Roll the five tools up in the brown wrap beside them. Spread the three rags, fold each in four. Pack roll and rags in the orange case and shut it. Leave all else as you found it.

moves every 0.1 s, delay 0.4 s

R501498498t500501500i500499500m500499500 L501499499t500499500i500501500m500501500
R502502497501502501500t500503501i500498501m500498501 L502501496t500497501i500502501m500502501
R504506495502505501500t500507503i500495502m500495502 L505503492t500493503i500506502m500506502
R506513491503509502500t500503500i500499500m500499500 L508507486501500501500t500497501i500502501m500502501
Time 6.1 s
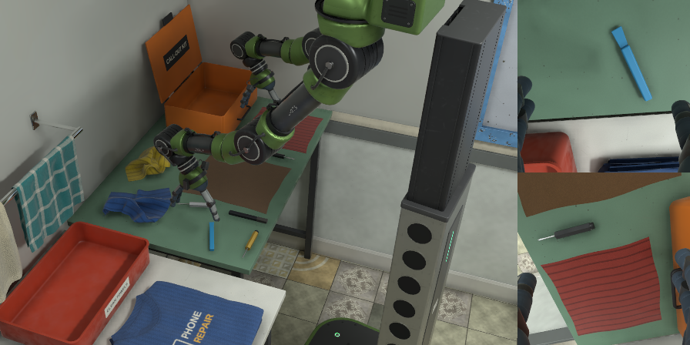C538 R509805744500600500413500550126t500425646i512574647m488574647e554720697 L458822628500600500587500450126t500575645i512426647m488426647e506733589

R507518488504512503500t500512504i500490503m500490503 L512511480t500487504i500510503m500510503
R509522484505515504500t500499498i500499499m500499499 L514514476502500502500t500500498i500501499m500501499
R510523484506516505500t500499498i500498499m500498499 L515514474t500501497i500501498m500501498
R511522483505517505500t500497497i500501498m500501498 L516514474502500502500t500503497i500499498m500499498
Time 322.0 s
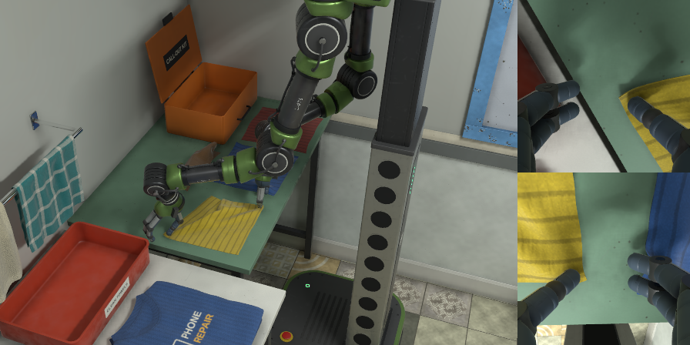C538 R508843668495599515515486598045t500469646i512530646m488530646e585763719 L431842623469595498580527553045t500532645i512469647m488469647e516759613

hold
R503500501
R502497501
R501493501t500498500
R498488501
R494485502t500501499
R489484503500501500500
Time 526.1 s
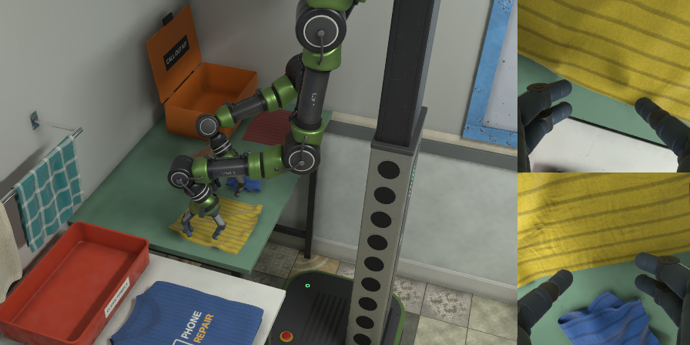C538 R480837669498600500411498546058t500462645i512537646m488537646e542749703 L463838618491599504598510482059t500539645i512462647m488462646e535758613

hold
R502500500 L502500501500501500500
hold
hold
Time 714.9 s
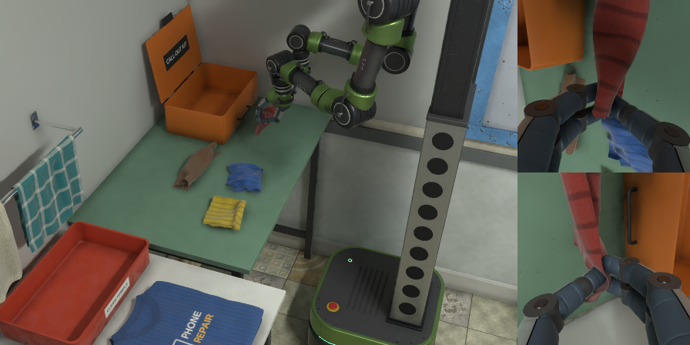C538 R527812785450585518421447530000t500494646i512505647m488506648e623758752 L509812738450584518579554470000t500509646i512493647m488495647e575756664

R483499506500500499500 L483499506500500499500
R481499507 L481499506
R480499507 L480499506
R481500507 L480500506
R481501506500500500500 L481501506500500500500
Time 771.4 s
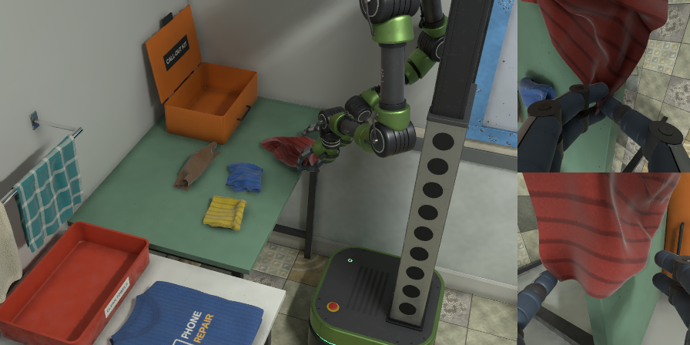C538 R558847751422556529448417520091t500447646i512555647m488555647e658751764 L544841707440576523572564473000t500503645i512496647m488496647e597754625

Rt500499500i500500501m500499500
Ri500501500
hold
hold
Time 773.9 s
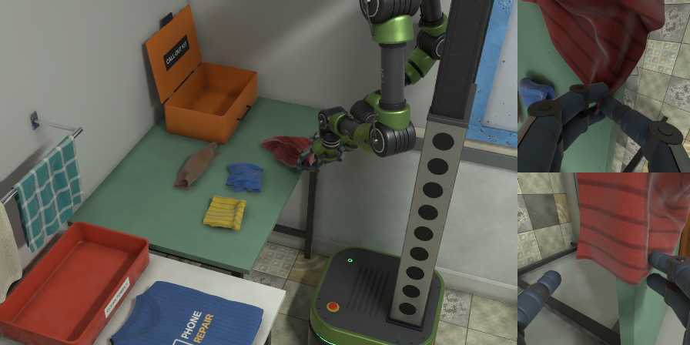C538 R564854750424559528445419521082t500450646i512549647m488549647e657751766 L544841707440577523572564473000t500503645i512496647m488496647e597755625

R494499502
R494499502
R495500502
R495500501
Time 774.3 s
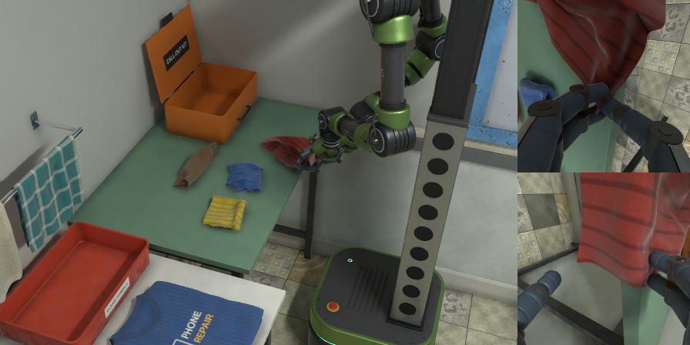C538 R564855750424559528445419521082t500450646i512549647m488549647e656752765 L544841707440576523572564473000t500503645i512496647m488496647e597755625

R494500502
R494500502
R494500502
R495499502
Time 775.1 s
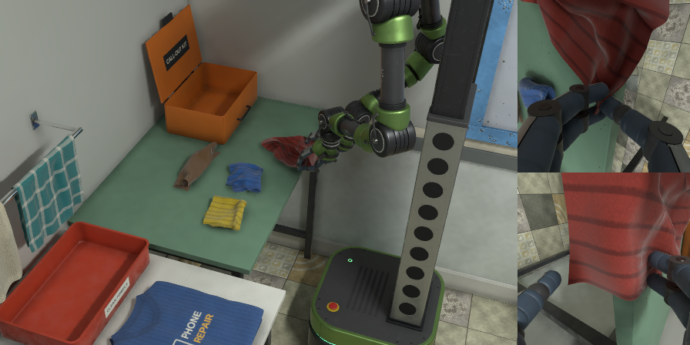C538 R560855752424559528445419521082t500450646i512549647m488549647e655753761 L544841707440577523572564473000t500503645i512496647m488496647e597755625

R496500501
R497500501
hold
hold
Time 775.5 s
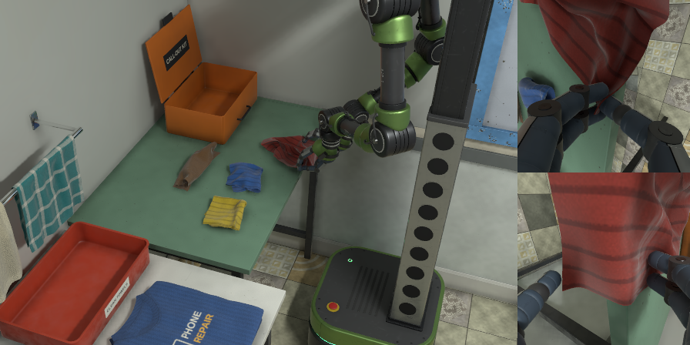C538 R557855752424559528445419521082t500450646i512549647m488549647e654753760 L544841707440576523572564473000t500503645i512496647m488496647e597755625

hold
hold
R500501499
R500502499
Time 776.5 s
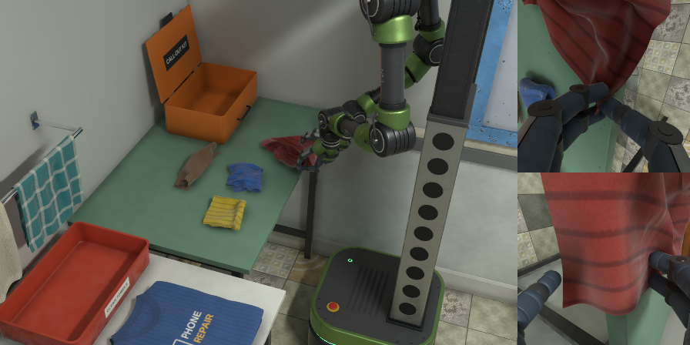C538 R556856753424559528445419521083t500450646i512550647m488550647e653754759 L544841707440576523572564473000t500503645i512496647m488496647e597755625

R495500500
R495500500
R495500500m500498500
R495500501i500499500
R495500501
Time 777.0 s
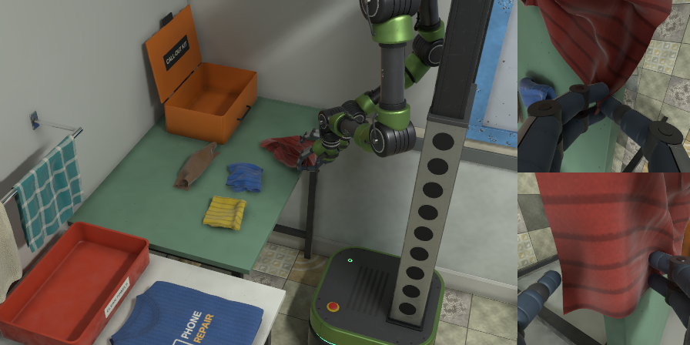C538 R555856753424558528445419521082t500450646i512549647m488550647e652754759 L544841707440576523572564473000t500503645i512496647m488496647e597755625

R495500501
R495500501
R495500501
R495500500
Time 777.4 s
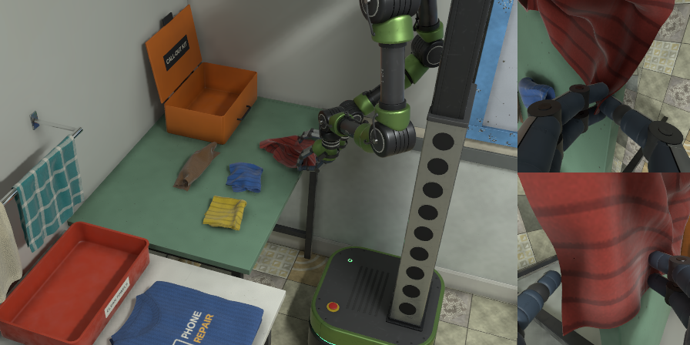C538 R553856753424558528445419521082t500450646i512549647m488549646e651754758 L544841707440576523572564473000t500503645i512496647m488496647e597755625

R495500500
R495500500
R495500501
R496500501
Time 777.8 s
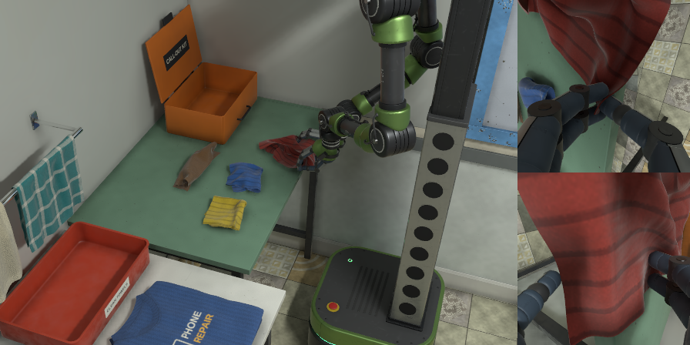C538 R551856754424558528445419521082t500450646i512549646m488549646e649755757 L544841707440576523572564473000t500503645i512496647m488496647e597755625

R497500501
hold
hold
hold
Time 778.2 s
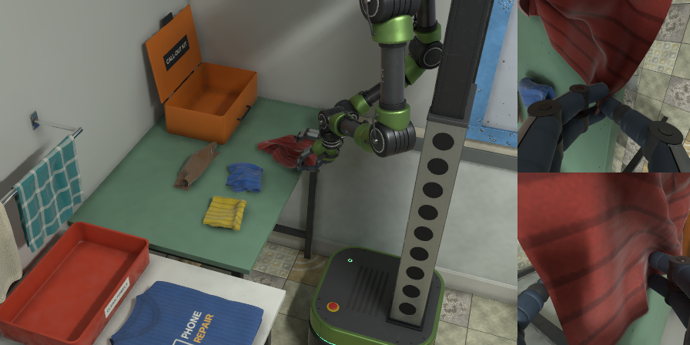C538 R549856754424558528445419521082t500450646i512549646m488549646e648755756 L544841707440577523572564473000t500503645i512496647m488496647e597755625

R501498499
R501496499
R503493499500500499500
R504490500t500499500i500501500m500501500
R506489500499500497500
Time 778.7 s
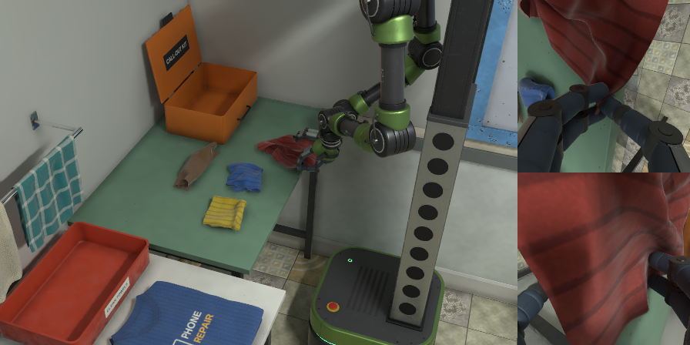C538 R549856754424558528445419521082t500450646i512549646m488549646e648755756 L544841707440576523572564473000t500503645i512496647m488496647e597755625

R506489501499500496500t500499500i500502500m500502500
R506490501498500496500t500499500
R507490501498500495500 L500500500
R507490500498500495500m500501500
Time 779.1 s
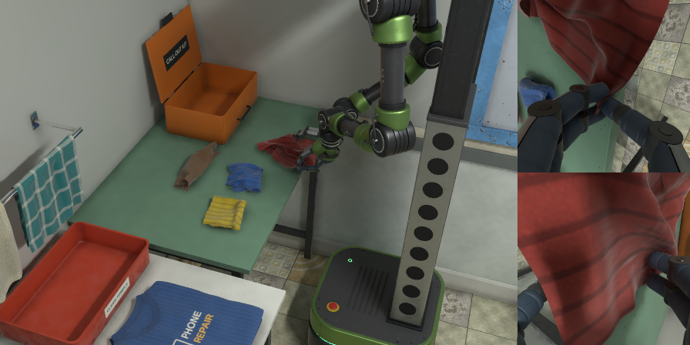C538 R550853754425559528444420521082t500450646i512549647m488548647e649755757 L544841707440577523572564473000t500503645i512496647m488496647e597755625

R507489500498500495500
R506491500499500496500
R505493500
R503496500500500498500
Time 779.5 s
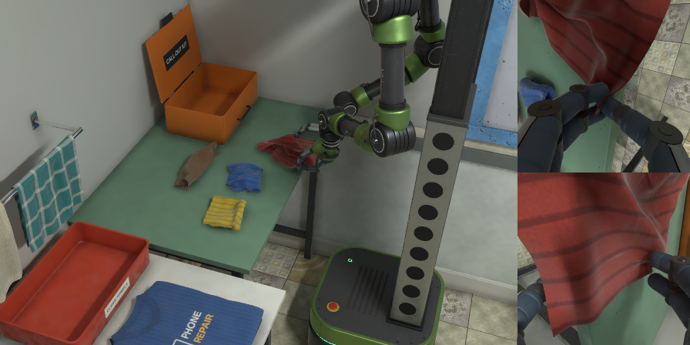C538 R552850754428564526440423523084t500449646i512550647m488550647e653754756 L544841707440577523572564473000t500503645i512496647m488496647e597755625

hold
hold
hold
R500500500500500501500
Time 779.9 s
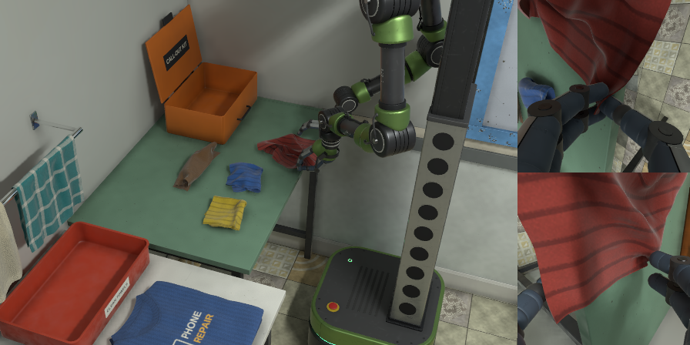C538 R554847754431568525436427524084t500449646i512550647m488550647e655753756 L544841707440577523572564473000t500503645i512496647m488496647e597755626

R500500501500500502500
R501500502501500503500
R501499503501500504500i500499500m500499500
R501498503501500504500
R502498502501500503500
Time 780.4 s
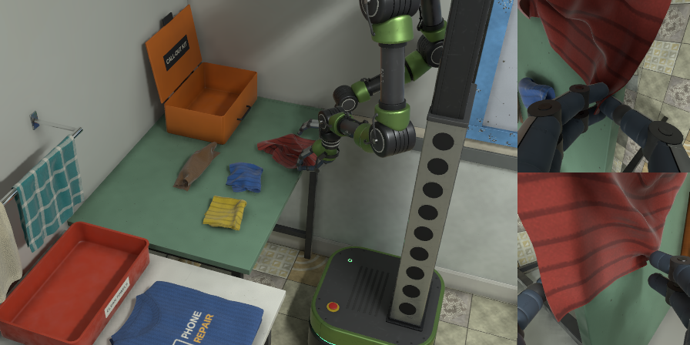C538 R554846754431568525436427524084t500449646i512550647m488550647e655753756 L544841707440577523572564473000t500503645i512496647m488496647e597755626

R503497501501500502500t500504500i500496500m500496500
R504497500501500502500t500503500i500497500m500498500
R504497499501500502500t500504500i500496500m500496500
R504497498t500510499i500491500m500491500
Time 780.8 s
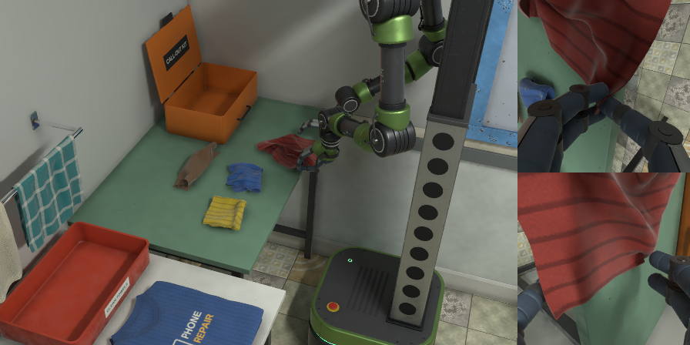C538 R554846755429565526439424523084t500449646i512550647m488550647e656753756 L544841707440577523572564473000t500503645i512496647m488496647e597755626

R504497498t500502500i500498500m500498500
R504497498500500501500t500507500i500494500m500494500
R504497499t500499500i500501500m500501500
R505497498t500501500i500499500m500499500
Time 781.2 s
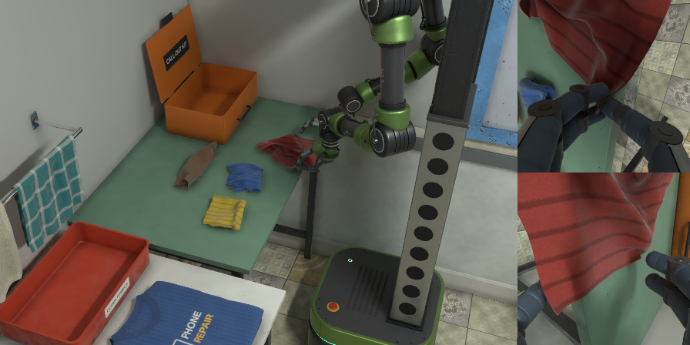C538 R555845755427563527441422522078t500452646i512547647m488547647e658752757 L544841707440577523572564473000t500503645i512496647m488496647e597755626

R505496498t500501500i500499500m500499500
R505496498t500504500i500496500m500496500
R504497499t500505500i500495500m500495500
R504497499t500505500
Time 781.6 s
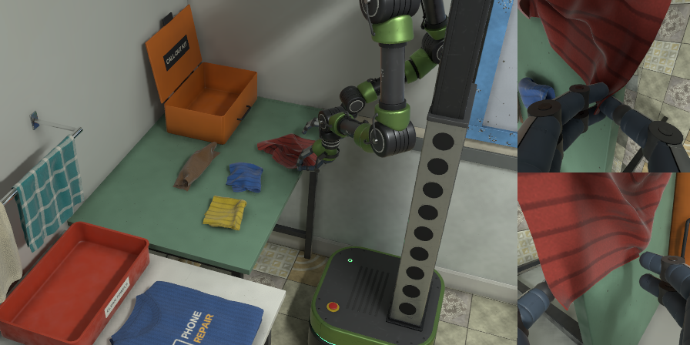C538 R557844755426562527442422522067t500458646i512542647m488542647e660751759 L544841707440577523572564473000t500503645i512496647m488496647e597755626

R504496498t500503500i500497500m500497500
R504496498500500499500t500505500i500495500m500495500
R503497499t500505500i500495500m500495500
R502498499t500505500i500495500m500495500
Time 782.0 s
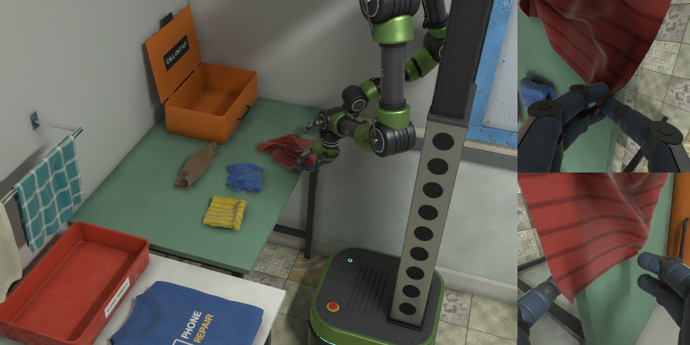C538 R558843754426562527442422522061t500461646i512539647m488539647e661751760 L544841707440576523572564473000t500503645i512496647m488496647e597755626

Rt500504500i500495500m500495500
Rt500506499i500495499m500495499
Rt500501500i500498500m500497500
Ri500499500m500499500
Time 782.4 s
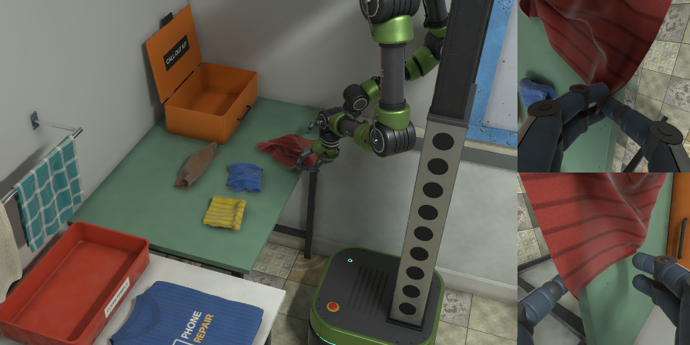C538 R559842754427563527441422522051t500466646i512534647m488534647e662750760 L544841707440576523572564473000t500503645i512496647m488496647e597755626

hold
R501500500
R501500500500500499500t500504500i500496500m500496500
R500500500499500497500t500504499i500498500m500498500
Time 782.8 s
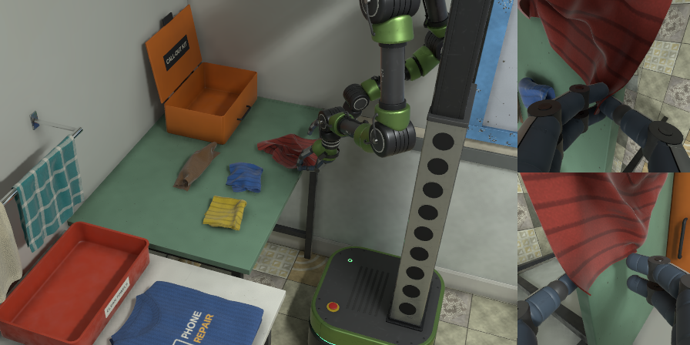C538 R559842753427563527441422522042t500470646i512529646m488529646e662750761 L544841707440576523572564473000t500503645i512496647m488496647e597755626

R499500500498500495500t500510497i500493498m500493498
Rt500502500i500499500m500499500
R500500500499500497500t500507499i500494499m500494499
R501501500499500496500t500500501i500499501m500499501
R501501500498500495500t500502501i500497501m500497501
Rt500499501i500501501m500501501
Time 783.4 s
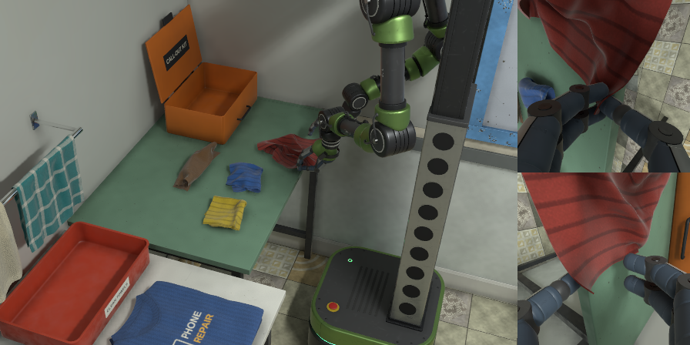C538 R559842753429566526438425523031t500477644i512524646m488524646e662750759 L544841707440576523572564473000t500503645i512496647m488496647e597755626

R501501499499500497500t500507498i500495499m500495499
R501502499499500497500t500502500i500497500m500497500
R502502499499500496500t500503501i500496500m500495500
R502502499t500502501i500496500
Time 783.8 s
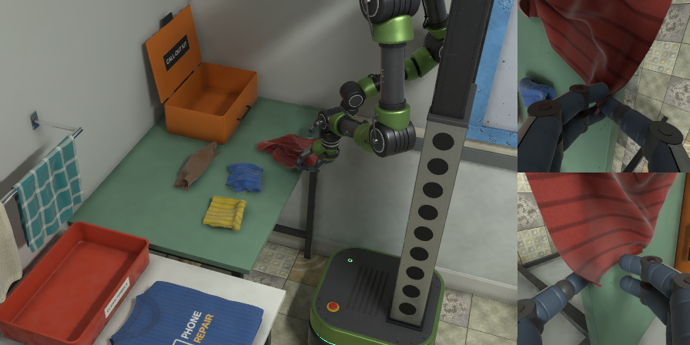C538 R560842754433570525435428524027t500478645i512522646m488522647e661751758 L544841707440576523572564473000t500503645i512496647m488496647e597755626

Rt500504500i500496500m500496500
R502501499499500499500t500505500i500496500m500495500
R502501499499500498500t500504500i500496500
R503501499t500504500i500496500m500495500
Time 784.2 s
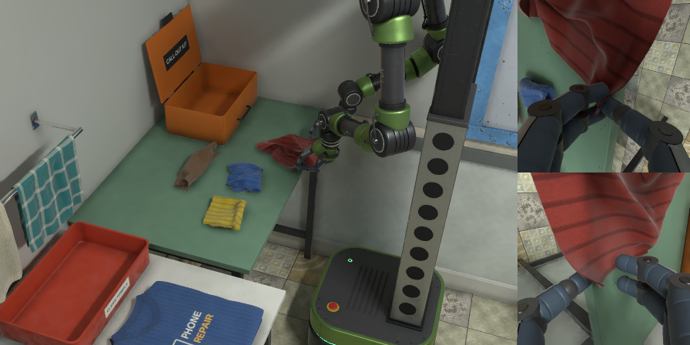C538 R560843753435573524432431525020t500482645i512519646m488518646e660751757 L544841707440576523572564473000t500503645i512496647m488496647e597755626

R503501499t500504500i500496500m500495500
Rt500504500i500496500m500495500
R501501500t500504500i500496500m500495500
Rt500504500i500496500m500495500
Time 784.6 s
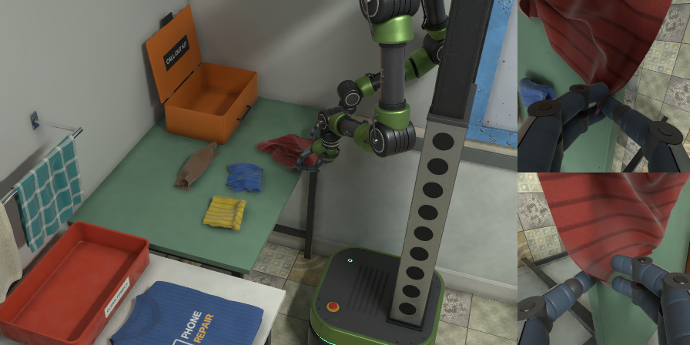C538 R561843753437574523431433526011t500486645i512514646m488514646e660751757 L544841707440577523572564473000t500503645i512496647m488496647e597755626

Rt500504500i500496500m500495500
Rt500505500i500495500m500495500
Rt500506500i500495500m500494500
Rt500502499i500494499m500493499
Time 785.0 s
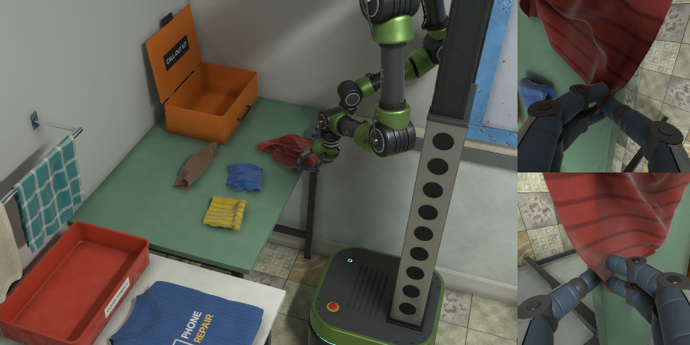C538 R561844753437574523430433526000t500492645i512509646m488508647e660751757 L544841707440576523572564473000t500503645i512496647m488496647e597755626

Ri500493499
Rt500510496i500493497m500491496
Rt500519491i500488494m500486493
Rt500526486i500483490m500481489
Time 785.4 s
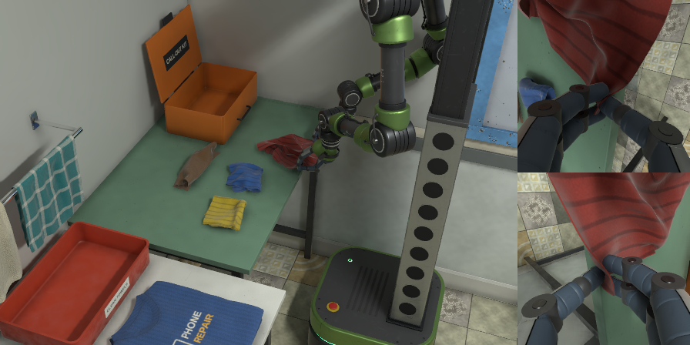C538 R561844753437574523430433526000t500493647i512507648m488506648e660751757 L544841707440577523572564473000t500503645i512496647m488496647e597755626

hold
Ri500484491
Rt500522487
hold
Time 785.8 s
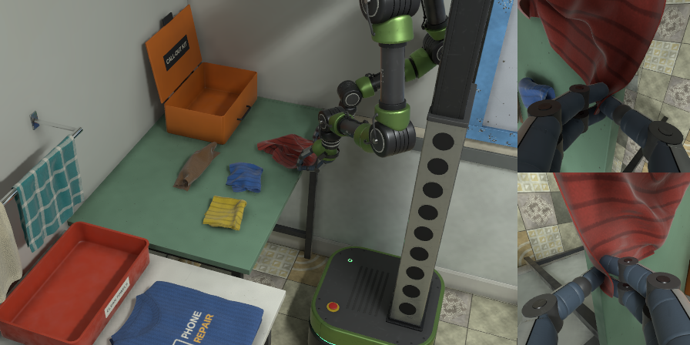C538 R561844753437574523430433526000t500494646i512505647m488503648e660751757 L544841707440577523572564473000t500503645i512496647m488496647e597755626

hold
hold
hold
Rm500483491
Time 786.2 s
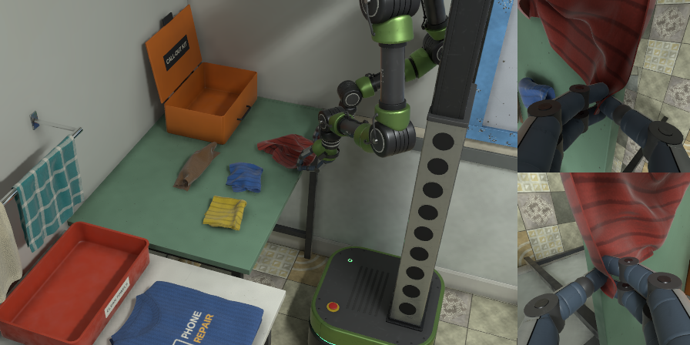C538 R561844753437574523430433526000t500496646i512504647m488502647e660751757 L544841707440576523572564473000t500503645i512496647m488496647e597755626

hold
hold
hold
hold
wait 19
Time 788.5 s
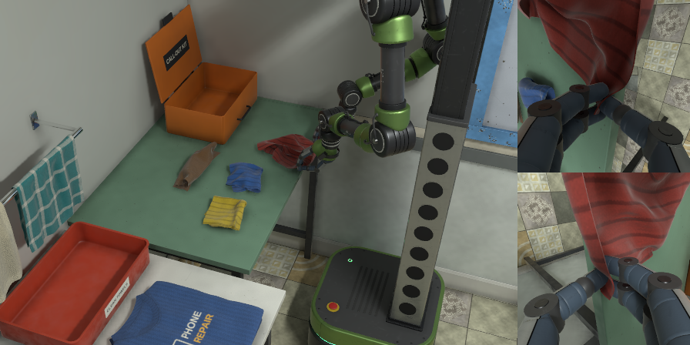C538 R561844753437574523430433526000t500496645i512504646m488503647e660751757 L544841707440577523572564473000t500503645i512496647m488496647e597755626

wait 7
R498495501500500499500 L498495501500500501500
R495490503499500498500 L495491502500500502500
R492486504499501498500 L493488503500501502500
R491485504 L491487503
R492484503500502499500 L490486504500502500500
R492484503 L489486505
R492483504500502499500 L489485505500502499500
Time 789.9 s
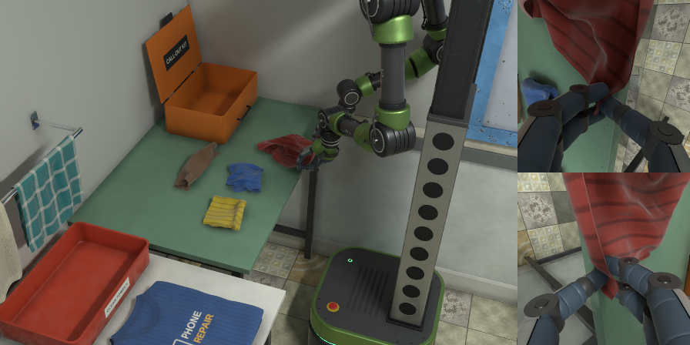C538 R561843753438575523430434526000t500496645i512504646m488503647e660751756 L543840707439576523571565473000t500503645i512496647m488496647e597755626

R491483504500503500500 L488484505500502499500
R492482504500503500500 L487483506500503499500
R492481504500503499500 L487483506499503499500
R492481505500504499500 L486482507499503499500
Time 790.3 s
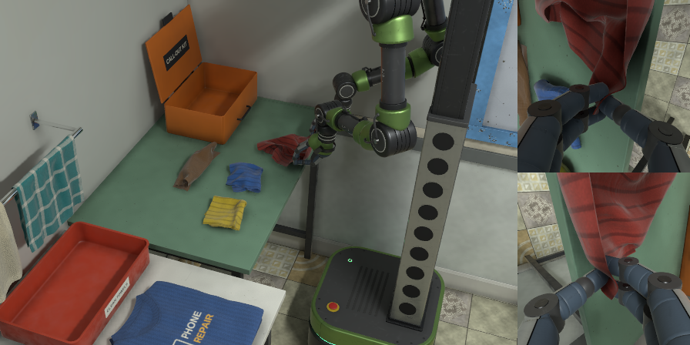C538 R558837755440576523429435528000t500496645i512504646m488503647e659752755 L540835708439576524570565472000t500503645i512496647m488496647e598755627

R491480505499504499500 L486481508499504499500
R492479505499505499500 L484481509500504499500
R492478505499505498500 L484480509500505499500
R492478505500506498500 L483480509499506499500
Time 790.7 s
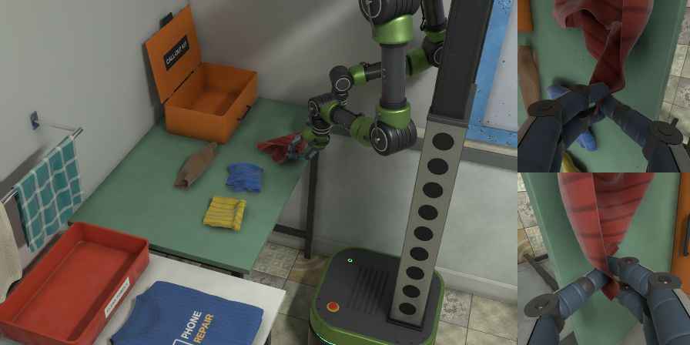C538 R555831756441577525430436530000t500496645i512504646m488503647e658752754 L535830711441577526570564470000t500503645i512496647m488496647e598755629

R492478505500506498500 L483479510499506499500
R493478505499507499500 L483479510499507499500
R494478504499508499500 L483479510499507499500
R495479502499508499500 L484479509499508499500
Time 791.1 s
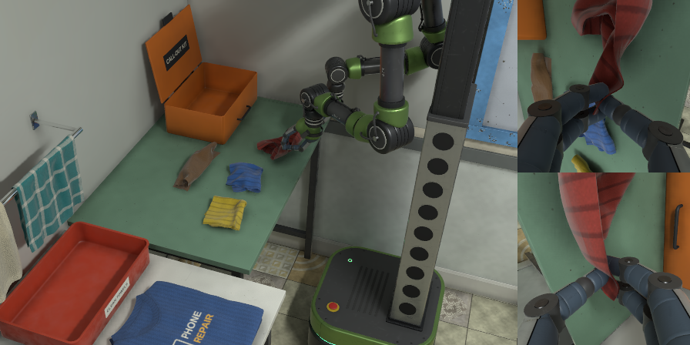C538 R552824758444578528430437535000t500496645i512505647m488503647e656753753 L530823714444578528570563466000t500503645i512496647m488496647e597756633

R497480500500508499500 L484479508499508499500
R499481498500509499500 L485480507499509499500
R500480497500510499500 L486480507500510500500
R500480495499512500500 L486480508500511500500
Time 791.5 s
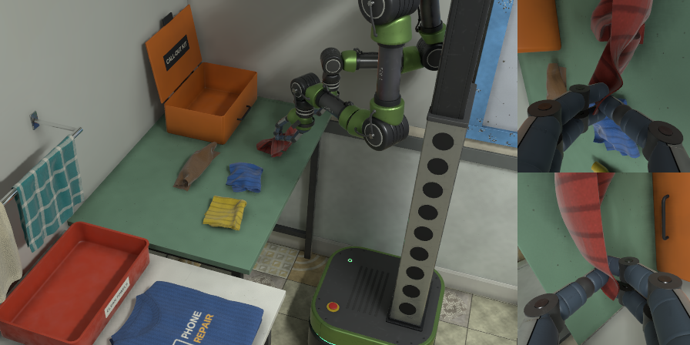C538 R549815760448579532433439542000t500496645i512505647m488503647e652754752 L523815718448579532567561458000t500503645i512496647m488496647e593757640

R501480494499513500500 L486480508500512500500
R502481494500514500500 L485481509500513500500
R503481493500514500500 L485481510500514501500
R503482492500515500500 L486482510501515501500
